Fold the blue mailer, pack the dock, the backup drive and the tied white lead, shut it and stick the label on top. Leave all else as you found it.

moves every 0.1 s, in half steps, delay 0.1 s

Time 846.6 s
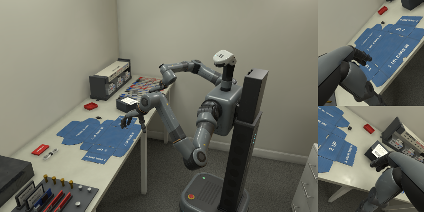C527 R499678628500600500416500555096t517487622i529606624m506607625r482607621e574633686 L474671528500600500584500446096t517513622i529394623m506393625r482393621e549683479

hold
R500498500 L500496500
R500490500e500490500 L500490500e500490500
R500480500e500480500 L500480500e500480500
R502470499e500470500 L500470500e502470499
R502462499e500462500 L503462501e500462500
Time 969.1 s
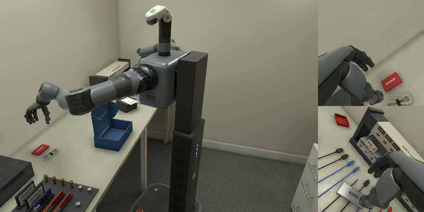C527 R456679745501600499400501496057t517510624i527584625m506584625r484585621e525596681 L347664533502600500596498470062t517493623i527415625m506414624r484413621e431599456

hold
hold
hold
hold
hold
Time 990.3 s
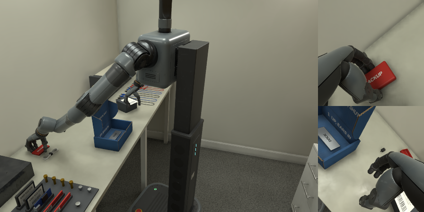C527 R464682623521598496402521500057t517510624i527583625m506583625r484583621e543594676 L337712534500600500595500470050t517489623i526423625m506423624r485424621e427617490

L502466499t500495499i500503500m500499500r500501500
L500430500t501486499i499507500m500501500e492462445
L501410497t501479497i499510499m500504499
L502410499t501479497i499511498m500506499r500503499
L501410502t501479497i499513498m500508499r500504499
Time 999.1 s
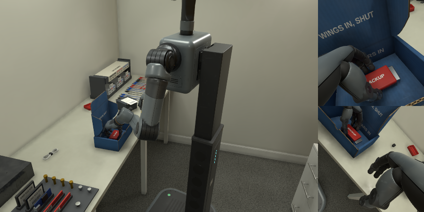C527 R489682609521598496402521500057t517510624i527583625m506583625r484583621e568594662 L438705569507595530597500475052t517489624i526424624m506419625r484419621e493636469

L512420494494500501500t500503500
L534420474492500502500e506482459
L553442450492502502500
L556464429492506502500
L546480414494508501500
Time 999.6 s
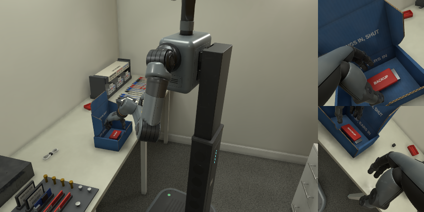C527 R489682609521598496402521500057t517510624i527583625m506583625r484583621e568594662 L444689564506597525597501475068t517495624i527412625m506411625r484411621e495632460

L525490404494508501500e519434414
L506494398496508500500
L487496399496508500500
L473498402496506502500
L461496405496504502500e487422448
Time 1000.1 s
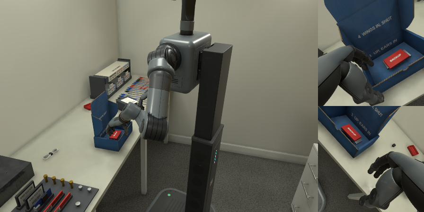C527 R489682609521598496402521500057t517510624i527583625m506583625r484583621e568594662 L449686538506598520595500468068t517495624i527412625m506411625r484411621e500614439

L450496411494502501500e476426458
L435498425494500501500e468444476
L419500442493498504500e459462490
L407500462493496504500e447480502
L401500477490494503500
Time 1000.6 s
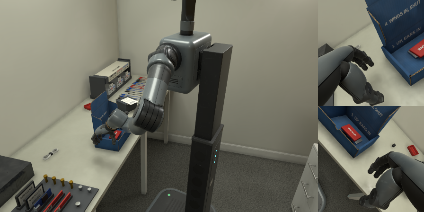C527 R489682609520598496402521500057t517510624i527583625m506583625r484583621e568594662 L434685516505599515594501466068t517495624i527412625m506411625r484411621e493598430

L396504490490494503500
L394506500493494504500
L394508504493492504500
L395508506493492504500
L395510506495496503500
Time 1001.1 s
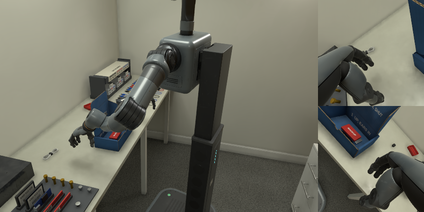C527 R489682609521598496402521500057t517510624i527583625m506583625r484583621e568594662 L406687513502600508596500472068t517495624i527412625m506411625r484411621e477600436

L395510506495500503500
L396512508495506503500
L395512511495510503500
L395514511496512502500e435502562
L397514510496512502500e434498569
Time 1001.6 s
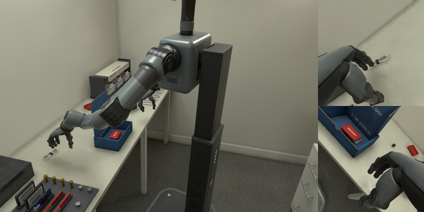C527 R489682609521598496402521500057t517510624i527583625m506583625r484583621e568594662 L377690515501600503595500469068t517495624i527412625m506411625r484411621e461605450

L396514508496512505500e436498577
L403512509496512505500e442498584
L438506507
L479500502
hold
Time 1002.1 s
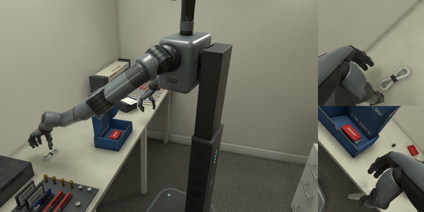C527 R489682609521598496402521500057t517510624i527583625m506583625r484583621e568594662 L353693518500600500591500460068t517495624i527412625m506411625r484411621e445604469

hold
hold
hold
L499502503
L501502502
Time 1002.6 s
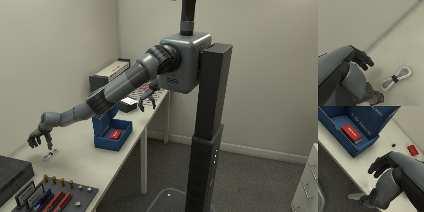C527 R489682609521598496402521500057t517510624i527583625m506583625r484583621e568594662 L353693517499600500592501460068t517495624i527412625m506411625r484411621e446605469

hold
hold
L505522513500502500500t500496500i500502500m500505500r500505500
L508544529500506500500
L510552537500506500500
